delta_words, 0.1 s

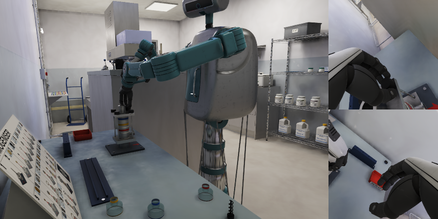R -197 49 1286, 0 100 0, -96 0 -28, 38, tips 14 20 124, 24 73 125, 7 73 125. L -202 185 1125, 0 100 0, 59 0 -81, 22, tips 18 -28 124, 24 -66 125, 6 -65 126. Base. Camera 393, -1 18 98, 100 3 0

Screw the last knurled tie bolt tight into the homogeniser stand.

R right 0t500500500m500500500 L left 1 ccw 23t500500500i500500500m500500500 B500500500
